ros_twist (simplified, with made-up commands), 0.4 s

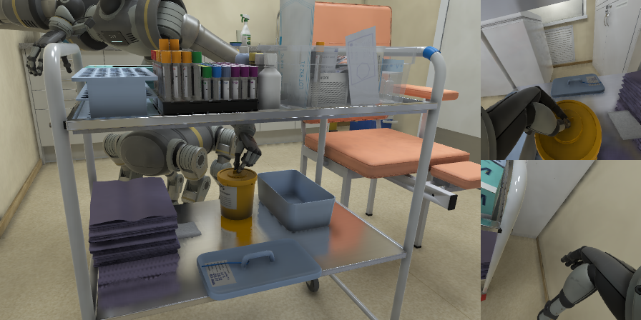R 597 28 836, -1 0 -100, 100 0 -1, 81, tips 13 -10 103, 18 89 104, 3 90 105, -11 90 102, -24 88 86. L 428 530 570, 45 -21 -87, -41 -91 0, 0, tips 14 -34 104, 14 -45 105, 5 -38 53, -9 -36 47, -19 -35 43. Camera 1286 944 910, -86 -41 -31, -43 90 1

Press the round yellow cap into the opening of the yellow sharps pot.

right_twist: {linear: {x: 0.000, y: 0.000, z: 0.000}, angular: {x: 0.00, y: 0.00, z: 0.00}}
right_gripper: {position: 0.081}
right_thumb: {thumb_x: 0.000, thumb_y: 0.000, thumb_z: 0.000}
right_index: {index_x: 0.000, index_y: 0.000, index_z: 0.000}
right_middle: {middle_x: 0.000, middle_y: 0.000, middle_z: 0.000}
right_ring: {ring_x: 0.000, ring_y: 0.000, ring_z: 0.000}
right_little: {little_x: 0.000, little_y: 0.000, little_z: 0.000}
left_twist: {linear: {x: -0.001, y: -0.001, z: 0.006}, angular: {x: 0.00, y: 0.00, z: 0.00}}
left_gripper: {position: 0.001}
left_thumb: {thumb_x: 0.000, thumb_y: 0.018, thumb_z: 0.007}
left_index: {index_x: -0.001, index_y: -0.013, index_z: 0.005}
left_middle: {middle_x: 0.000, middle_y: 0.000, middle_z: 0.003}
left_ring: {ring_x: 0.000, ring_y: 0.003, ring_z: 0.003}
left_little: {little_x: 0.002, little_y: 0.002, little_z: 0.003}
